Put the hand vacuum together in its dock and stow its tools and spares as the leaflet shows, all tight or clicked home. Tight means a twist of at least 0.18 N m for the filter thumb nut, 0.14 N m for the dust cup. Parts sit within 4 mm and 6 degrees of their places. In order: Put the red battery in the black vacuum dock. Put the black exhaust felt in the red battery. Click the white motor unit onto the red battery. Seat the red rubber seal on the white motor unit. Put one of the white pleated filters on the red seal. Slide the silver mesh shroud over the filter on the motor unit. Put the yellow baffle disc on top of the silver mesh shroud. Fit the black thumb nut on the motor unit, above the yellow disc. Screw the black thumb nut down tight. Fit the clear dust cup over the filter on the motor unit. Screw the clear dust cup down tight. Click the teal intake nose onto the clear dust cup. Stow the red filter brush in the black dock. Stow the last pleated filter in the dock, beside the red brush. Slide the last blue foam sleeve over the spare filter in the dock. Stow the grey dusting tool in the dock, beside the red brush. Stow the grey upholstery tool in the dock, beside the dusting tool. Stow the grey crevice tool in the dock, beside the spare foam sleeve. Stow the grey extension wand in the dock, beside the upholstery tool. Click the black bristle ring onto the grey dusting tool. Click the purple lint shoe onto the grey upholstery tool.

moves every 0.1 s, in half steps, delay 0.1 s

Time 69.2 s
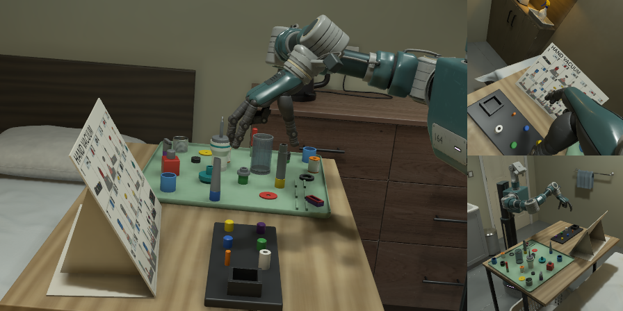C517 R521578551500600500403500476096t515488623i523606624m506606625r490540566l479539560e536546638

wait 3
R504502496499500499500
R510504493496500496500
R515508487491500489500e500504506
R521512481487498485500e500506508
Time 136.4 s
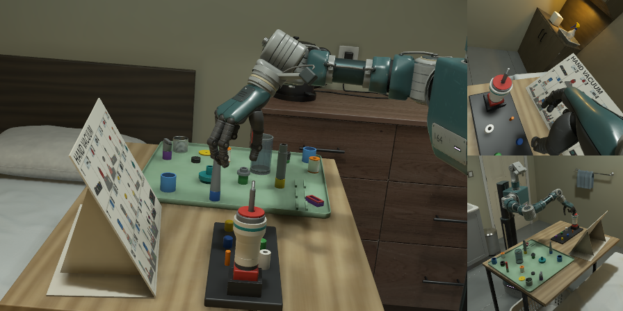C517 R508588557502600500419501442056t515511625i524582625m506582625r490540566l479539560e538558653

R494514617e542514608
R494514617500496500500e551516605
R496516616e558514601
R496516616500498500500e565512597
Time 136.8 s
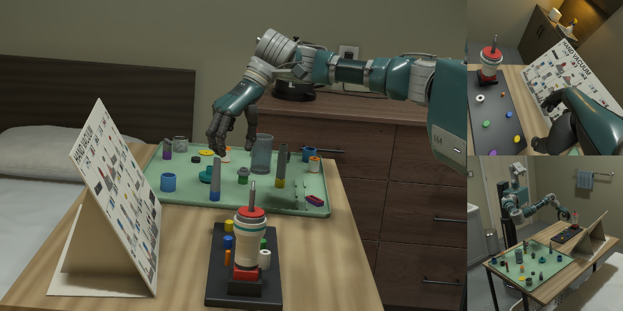C517 R507590578502600500420501440056t515511625i524582625m506582625r490540566l479539560e545560669

R496520616503498500500e569506590
R496520616501496501500
R499522616
R497522617500498500500
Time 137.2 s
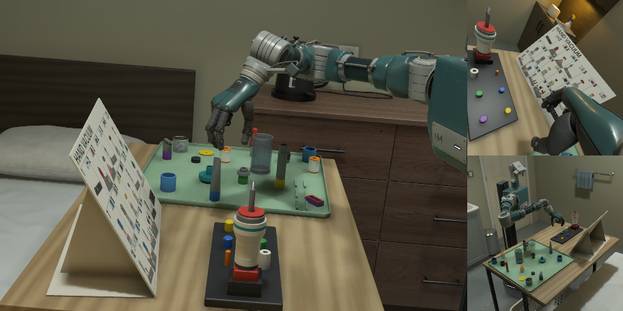C517 R506595605501600500421501438056t515511625i524582625m506582625r490540566l479539560e563562692

R499522616500498500500
R497522615500496500500
R499524616
R497524617501496501500
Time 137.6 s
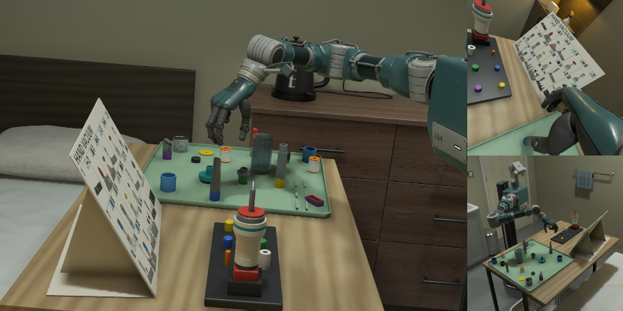C517 R505599625501600500423501437056t515511625i524582625m506582625r490540566l479539560e575561701

R499526616
R499526616
R500526615501498499500
R500526615500496500500
